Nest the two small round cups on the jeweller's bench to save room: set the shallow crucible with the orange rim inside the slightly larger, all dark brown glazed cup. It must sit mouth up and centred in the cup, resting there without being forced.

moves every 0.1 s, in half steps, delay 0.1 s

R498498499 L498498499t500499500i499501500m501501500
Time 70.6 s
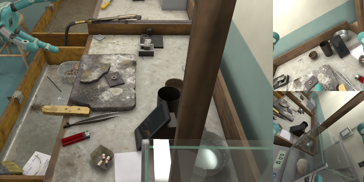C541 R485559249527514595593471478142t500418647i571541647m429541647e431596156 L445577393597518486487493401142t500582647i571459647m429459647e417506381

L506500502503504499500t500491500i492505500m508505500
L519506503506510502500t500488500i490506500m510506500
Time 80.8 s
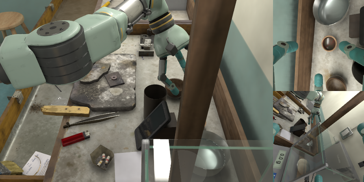C541 R485559249527514595593471478142t500418647i571541647m429541647e431596156 L536608383547583469420525445082t500549647i542475647m457476647e466561346

L546540480514460516500
L534544479513464513500
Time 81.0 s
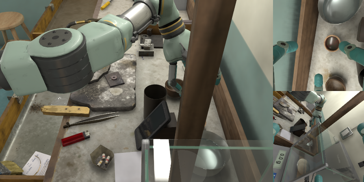C541 R485559249527514595593471478142t500418647i571541647m429541647e431596156 L541610382545587478425523437082t500549647i543475647m457476647e467564344

L522542483508474510500
L512530489
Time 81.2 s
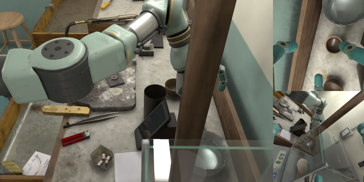C541 R485559249527514595593471478142t500418647i571541647m429541647e431596156 L543614381544589484430522432083t500549646i543475647m457476647e467567341

L503518495
hold
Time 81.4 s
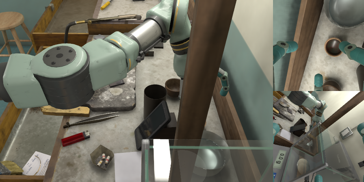C541 R485559249527514595593471478142t500418647i571541647m429541647e431596156 L545617380542590489434522429083t500549646i543475647m457476647e467569340

hold
hold
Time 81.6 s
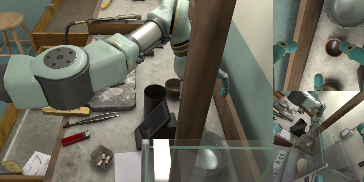C541 R485559249527514595593471478142t500418647i571541647m429541647e431596156 L545618379542590489434522428083t500549646i543475647m457476647e468570340

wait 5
L497506501t500497500i497502500m503502500
L498518499t500495500i494504499m506503499
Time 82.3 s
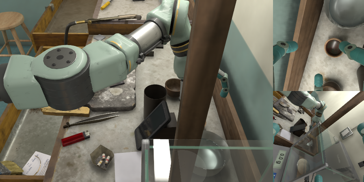C541 R485559249527514595593471478142t500418647i571541647m429541647e431596156 L545618379542590489434522429083t500549646i543475647m457476647e468570339

L500538496t500498500i497502500m503501500
L503552495t500501500i501499500m499499500
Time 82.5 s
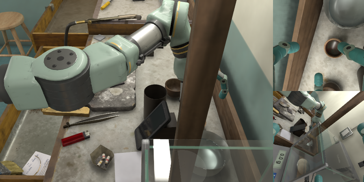C541 R485559249527514595593471478142t500418647i571541647m429541647e431596156 L545620379542590489434522429075t500546646i539478646m461477646e468571340

L504566490
L504570493
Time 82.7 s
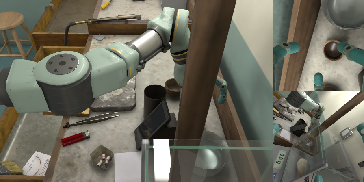C541 R485559249527514595593471478142t500418647i571541647m429541647e431596156 L546625379542590489434522429077t500547646i540477646m460477647e468573339

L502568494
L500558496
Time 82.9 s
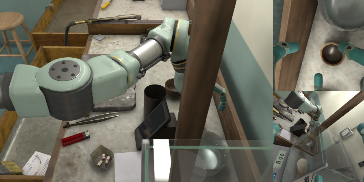C541 R485559249527514595593471478142t500418647i571541647m429541647e431596156 L547631378542590489434522429079t500547646i541476646m459476647e467576340

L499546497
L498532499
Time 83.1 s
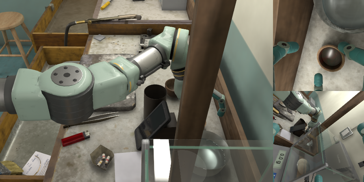C541 R485559249527514595593471478142t500418647i571541647m429541647e431596156 L547636378542590489434522428079t500547646i541476646m459476647e467580340

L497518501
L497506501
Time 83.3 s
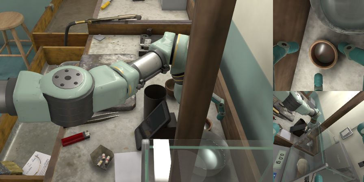C541 R485559249527514595593471478142t500418647i571541647m429541647e431596156 L547639378542590489434522429079t500547646i541476646m459476647e467581340

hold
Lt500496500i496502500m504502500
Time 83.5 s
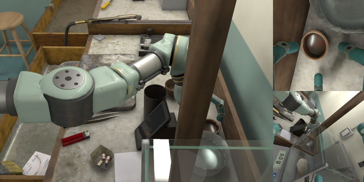C541 R485559249527514595593471478142t500418647i571541647m429541647e431596156 L547639378542590489434522429079t500547646i541476646m459476647e467582341

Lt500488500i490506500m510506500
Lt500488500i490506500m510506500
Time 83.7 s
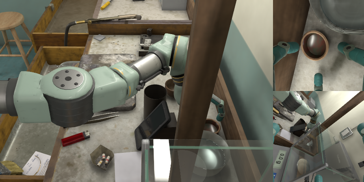C541 R485559249527514595593471478142t500418647i571541647m429541647e431596156 L547639378542590489434522428075t500545646i539477646m461477647e467582341

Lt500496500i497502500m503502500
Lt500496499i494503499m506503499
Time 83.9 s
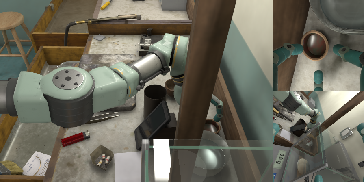C541 R485559249527514595593471478142t500418647i571541647m429541647e431596156 L547639378542590489434522428059t500537646i533481647m467481647e467582341

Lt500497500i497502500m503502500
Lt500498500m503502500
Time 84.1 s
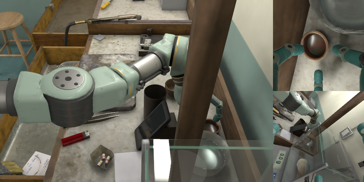C541 R485559249527514595593471478142t500418647i571541647m429541647e431596156 L547639378542590489434522429056t500536646i531482646m469482646e467582341

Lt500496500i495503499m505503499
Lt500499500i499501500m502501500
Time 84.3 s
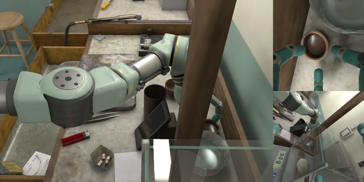C541 R485559249527514595593471478142t500418647i571541647m429541647e431596156 L547639378542590489434522429053t500534646i530483646m470483647e467582341

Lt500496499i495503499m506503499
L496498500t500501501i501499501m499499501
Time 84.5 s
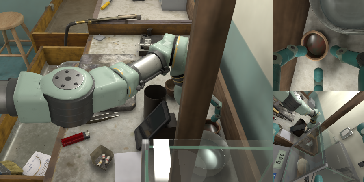C541 R485559249527514595593471478142t500418647i571541647m429541647e431596156 L547639378542590489434522429048t500532646i528484646m473484646e467582341

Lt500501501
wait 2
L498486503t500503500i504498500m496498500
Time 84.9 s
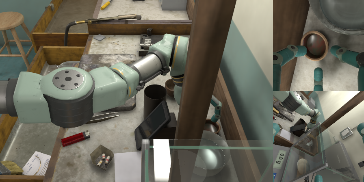C541 R485559249527514595593471478142t500418647i571541647m429541647e431596156 L547639378542590489434522429049t500533647i528484647m472484647e467582340

L500474504498500499500t500512500i511494500m489494500
L500464507496506491500t500516500i514492500m486492500
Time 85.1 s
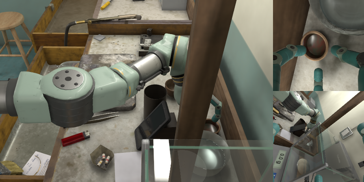C541 R485559249527514595593471478142t500418647i571541647m429541647e431596156 L547639378542590489434522429051t500534647i529483647m471483647e467582341

L500462507491514480500
L503462507487522473500
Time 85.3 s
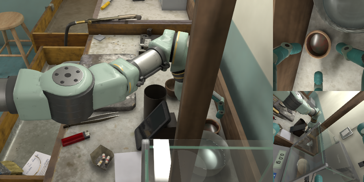C541 R485559249527514595593471478142t500418647i571541647m429541647e431596156 L548636378544589487433523429075t500546647i539477647m461477647e467581341

L504464505484528469500
L506464502483530468500
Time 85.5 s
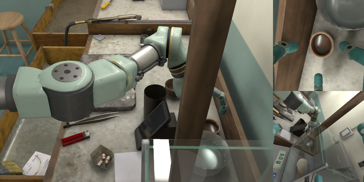C541 R485559249527514595593471478142t500418647i571541647m429541647e431596156 L548633379550584480431526433082t500549647i542476647m458476647e467579342

L508466498484530466500
L511468490482530465500
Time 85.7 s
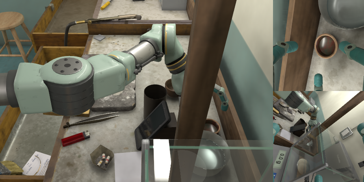C541 R485559249527514595593471478142t500418647i571541647m429541647e431596156 L549630378555578472427529438082t500549647i542475647m458475647e467579345

L512472489482528465500
L512474484484528466500
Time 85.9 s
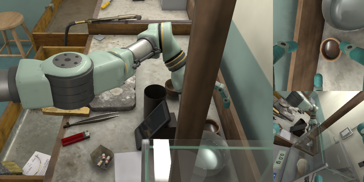C541 R485559249527514595593471478142t500418647i571541647m429541647e431596156 L551628377560571463425533442082t500549647i542475647m458475647e466578348

L511478486486524470500
L506484490490516479500
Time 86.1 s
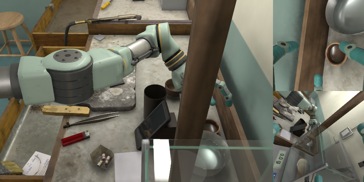C541 R485559249527514595593471478142t500418647i571541647m429541647e431596156 L552626376563563455424538447082t500549647i543475647m458475647e465579352

L502490494
hold
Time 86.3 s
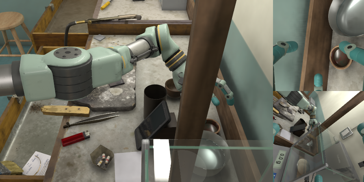C541 R485559249527514595593471478142t500418647i571541647m429541647e431596156 L553624375564558451424540449082t500549647i543475647m458475647e465580356

hold
hold
hold
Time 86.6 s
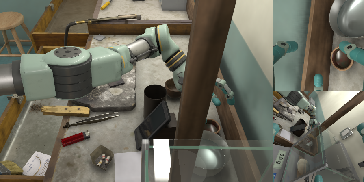C541 R485559249527514595593471478142t500418647i571541647m429541647e431596156 L553624375565557450424541449082t500549647i543475647m458475647e464580356

L497506498t500499500i499501500m501501500
L496514495500502500500t500495499i494503499m505503499
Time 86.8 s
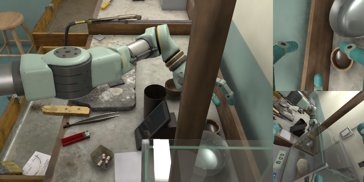C541 R485559249527514595593471478142t500418647i571541647m429541647e431596156 L553624375565557450424541449082t500549647i542475647m458475647e464580356

L498528492t500500499i499500500m500501500
L496538491t500500499i501500500m499500500
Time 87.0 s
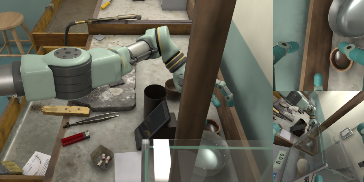C541 R485559249527514595593471478142t500418647i571541647m429541647e431596156 L554625375565557450424541449079t500548647i541476647m459476647e464581357

L496544491t500501500m498499500
L496540491
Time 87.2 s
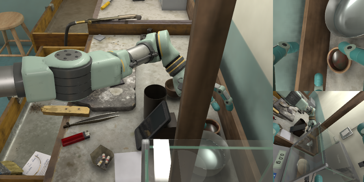C541 R485559249527514595593471478142t500418647i571541647m429541647e431596156 L554628374564557449424541450079t500548646i540476647m459477647e464582357

L497534493
L496528495
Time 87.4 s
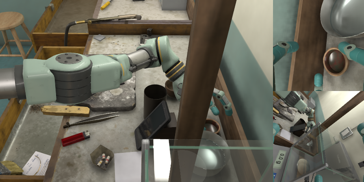C541 R485559249527514595593471478142t500418647i571541647m429541647e431596156 L554633373564557449424541450080t500548646i542476647m458476647e463585358

L496522495
L495518497
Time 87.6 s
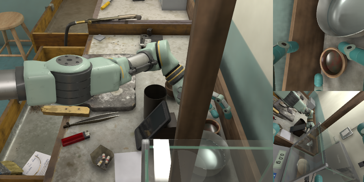C541 R485559249527514595593471478142t500418647i571541647m429541647e431596156 L554635373564557449424541450080t500548646i542476647m458476647e463586358

L497512498
hold
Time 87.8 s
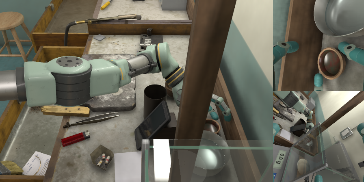C541 R485559249527514595593471478142t500418647i571541647m429541647e431596156 L554637373564557449424541450080t500548646i542476647m458476647e463587359

hold
Lt500496500i496502500m504502500
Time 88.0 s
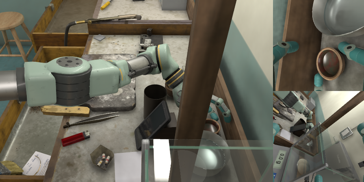C541 R485559249527514595593471478142t500418647i571541647m429541647e431596156 L554638373564557449424541450080t500548646i542476647m458476647e462588360

Lt500488500i489506500m511506500
Lt500488500
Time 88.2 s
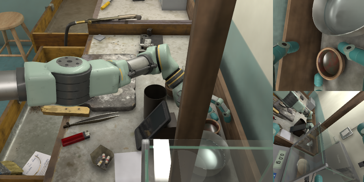C541 R485559249527514595593471478142t500418647i571541647m429541647e431596156 L554638373564557449424541450076t500545646i540477647m460477647e462588360

Lt500493500i494503500m506504500
Lt500499499i498501499m503503499
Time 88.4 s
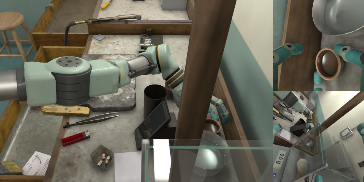C541 R485559249527514595593471478142t500418647i571541647m429541647e431596156 L554638373564557449424541450063t500539647i533481647m465478647e462588360

Lt500499499i498501499m505505498
Lt500494499i496503499m507506498
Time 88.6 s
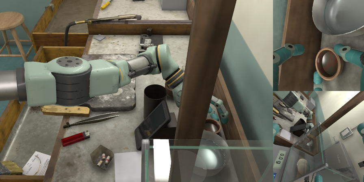C541 R485559249527514595593471478142t500418647i571541647m429541647e431596156 L554638373564557449424541450062t500540646i532482646m465479647e462588360

hold
Lm505505499
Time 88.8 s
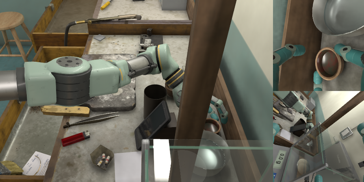C541 R485559249527514595593471478142t500418647i571541647m429541647e431596156 L554638373564557449424541450060t500540646i530483646m466479646e462588360

hold
Li499500500m505507499
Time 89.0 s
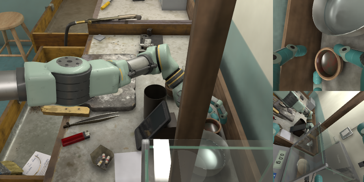C541 R485559249527514595593471478142t500418647i571541647m429541647e431596156 L554638373564557449424541450058t500539647i528484646m467478646e462588360

hold
hold
hold
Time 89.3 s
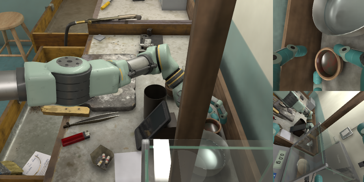C541 R485559249527514595593471478142t500418647i571541647m429541647e431596156 L554638373564557449424541450058t500539647i528484646m466478647e462588360

L494496498
L492494497
hold
Lm505508499
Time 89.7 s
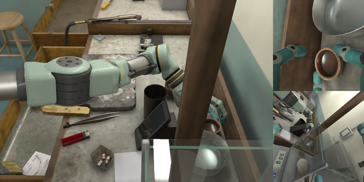C541 R485559249527514595593471478142t500418647i571541647m429541647e431596156 L554638373564557449424541450058t500539647i528484646m466478647e462588359

L495496497
hold
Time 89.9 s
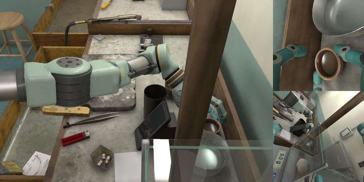C541 R485559249527514595593471478142t500418647i571541647m429541647e431596156 L554638373564557449424541450058t500539647i528484646m466479647e463588359

hold
L494484498
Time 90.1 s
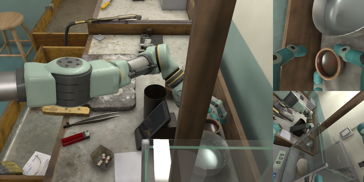C541 R485559249527514595593471478142t500418647i571541647m429541647e431596156 L554638373564557449424541450058t500539647i528484646m465479647e463588359

L494470498
L493444503501496498500
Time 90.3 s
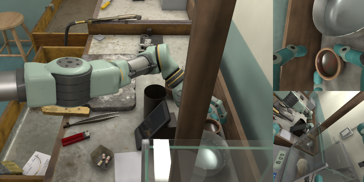C541 R485559249527514595593471478142t500418647i571541647m429541647e431596156 L554637372564557449424541450058t500539647i528484646m465479647e463588359

L491428511501492498500
L481422538500484500500
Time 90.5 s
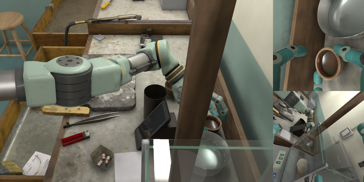C541 R485559249527514595593471478142t500418647i571541647m429541647e431596156 L554633373565557450424541449058t500539647i528484646m465479647e464586357

L472432567500478500500
L462456597500474500500
